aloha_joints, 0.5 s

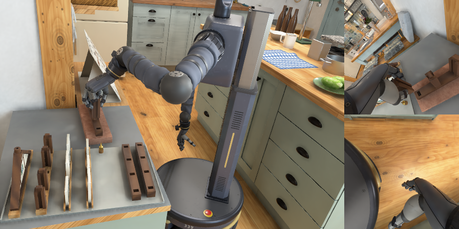R joints 21 25 -126 40 -124 11 -94, 121 -310 288, -65 17 -74, 69 -29 -67, 96, tips 15 -12 123, 21 106 124, 4 106 125, -13 107 122, -28 104 102. L joints 41 84 -47 132 45 -84 83, 438 389 869, 0 1 -100, -82 -57 -1, 20, tips 15 -30 124, 23 -65 125, 6 -65 125, -11 -43 56, -22 -42 51. Torso joints 602. Base. Camera -10 1325 1413, 14 -87 -48, -97 -22 12
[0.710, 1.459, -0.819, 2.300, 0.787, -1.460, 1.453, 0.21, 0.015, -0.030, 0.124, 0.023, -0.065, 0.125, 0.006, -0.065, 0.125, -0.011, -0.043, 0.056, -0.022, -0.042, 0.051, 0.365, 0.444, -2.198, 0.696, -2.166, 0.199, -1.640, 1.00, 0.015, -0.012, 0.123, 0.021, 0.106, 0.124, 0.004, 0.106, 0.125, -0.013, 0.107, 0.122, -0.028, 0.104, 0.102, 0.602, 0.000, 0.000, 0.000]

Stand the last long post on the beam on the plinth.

[0.643, 1.411, -0.873, 2.296, 0.679, -1.446, 1.512, 0.06, 0.017, -0.051, 0.116, 0.022, -0.054, 0.122, 0.006, -0.053, 0.121, -0.010, -0.042, 0.056, -0.021, -0.041, 0.052, 0.365, 0.443, -2.199, 0.696, -2.164, 0.199, -1.640, 1.00, 0.015, -0.012, 0.123, 0.021, 0.106, 0.124, 0.004, 0.106, 0.125, -0.013, 0.107, 0.122, -0.028, 0.104, 0.102, 0.602, 0.000, 0.000, 0.000]
